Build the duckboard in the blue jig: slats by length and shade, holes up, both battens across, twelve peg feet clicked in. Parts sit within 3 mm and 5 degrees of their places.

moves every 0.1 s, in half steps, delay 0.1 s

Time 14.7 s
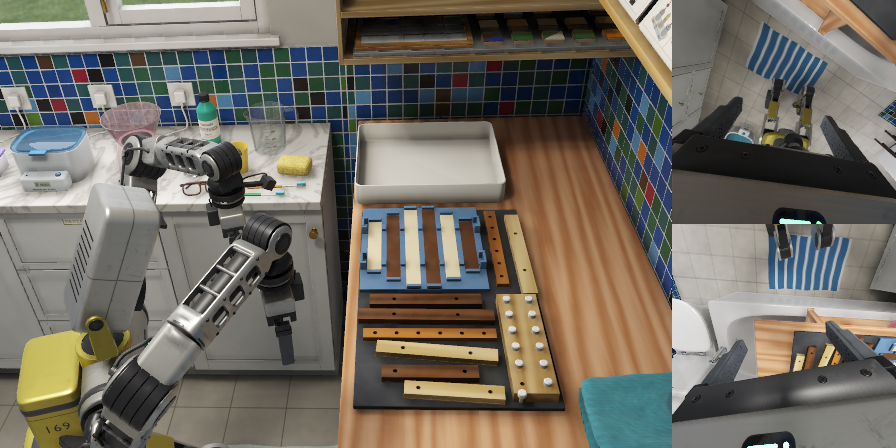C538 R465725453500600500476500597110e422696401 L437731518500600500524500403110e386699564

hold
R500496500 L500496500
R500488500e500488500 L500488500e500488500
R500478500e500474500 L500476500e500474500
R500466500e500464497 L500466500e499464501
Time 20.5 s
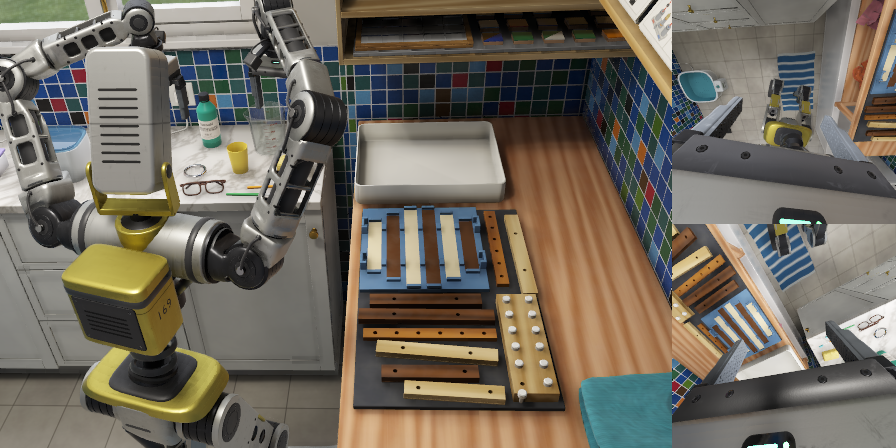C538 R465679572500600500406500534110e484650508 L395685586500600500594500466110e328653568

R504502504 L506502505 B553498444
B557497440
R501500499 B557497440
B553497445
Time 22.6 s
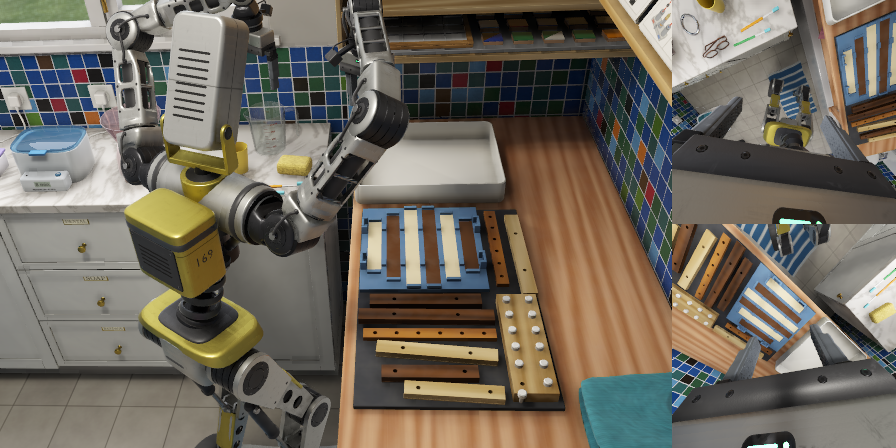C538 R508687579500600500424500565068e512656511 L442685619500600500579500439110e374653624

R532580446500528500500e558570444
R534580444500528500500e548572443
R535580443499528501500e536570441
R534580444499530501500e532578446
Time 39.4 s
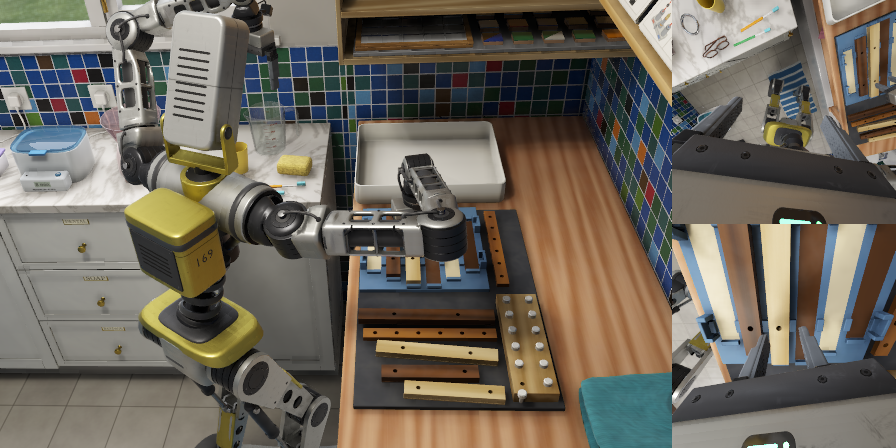C538 R533770565500600500598500520042e538706495 L442685619500600500579500439110e374653624

R503500433500464500500
R506500433500464500500
R506500433499464501500
R505500435497464500500
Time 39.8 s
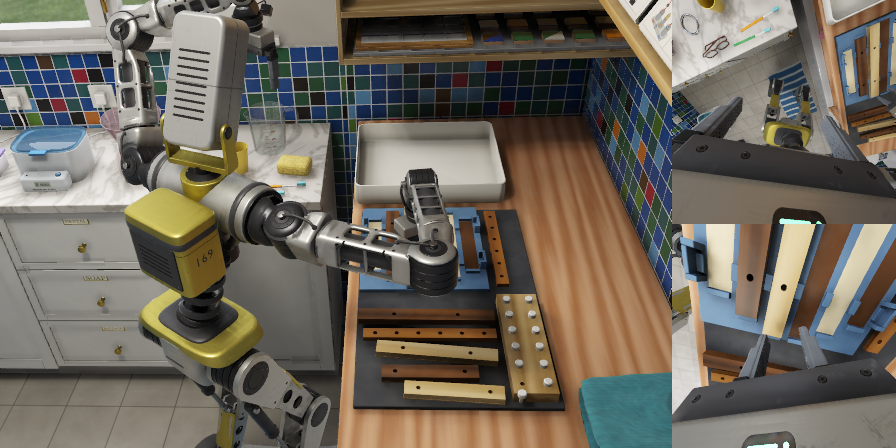C538 R534770550500600501589499546042e532712479 L442685619500600500579500439110e374653624

R505500435499464499500
R506500433500464500500
R504500432499464501500e450540448
R505500435499464501500
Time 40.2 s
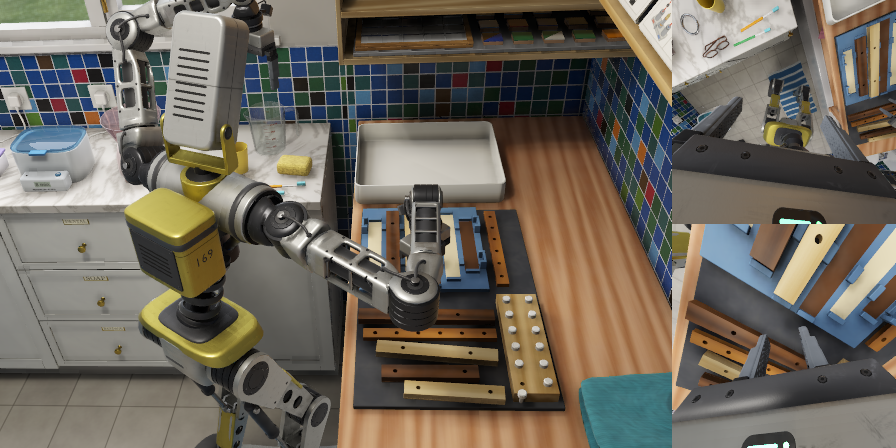C538 R535770535500600500573500568042e522719465 L442685619500600500579500439110e374653624

R505502435500464500500
R504502432499464499500
R505500435499464499500
R505502435500462500500e443500462
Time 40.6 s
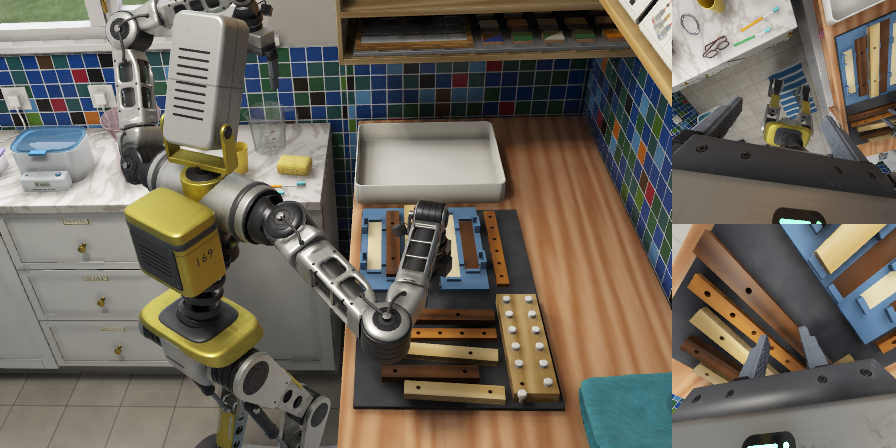C538 R535770520500600500551499586042e510727455 L442685619500600500579500439110e374653624

R506502433499462501500e446486465
R504504432497464500500e444492469
R506508427500466500500e437494471
R506512430500472500500e442484475
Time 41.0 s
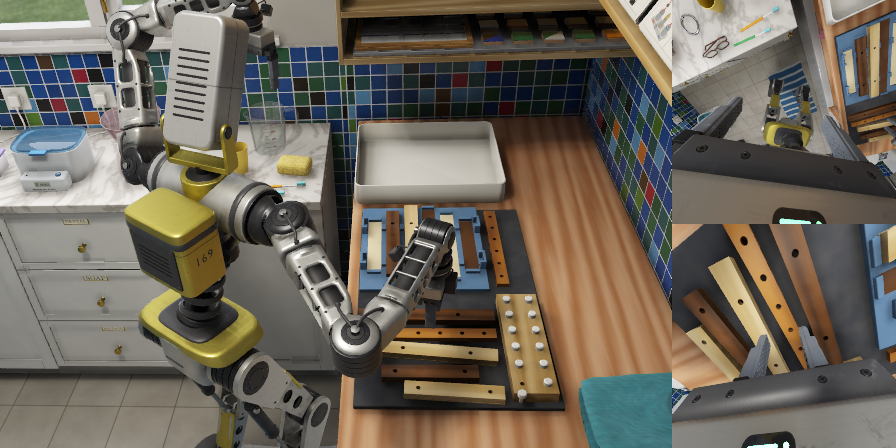C538 R536771505500600500526500597042e497727447 L442685619500600500579500439110e374653624

R505520446500484500500e456488483
R503524463e471498490
R502518483499498499500
R500510497
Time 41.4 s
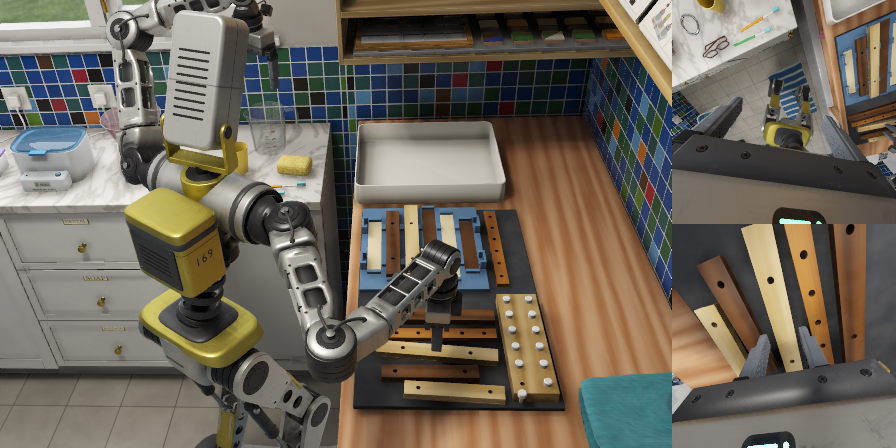C538 R537775494500600500516500599042e486725443 L442685619500600500579500439110e374653624

R500506503
hold
R500500500
hold
R500504500
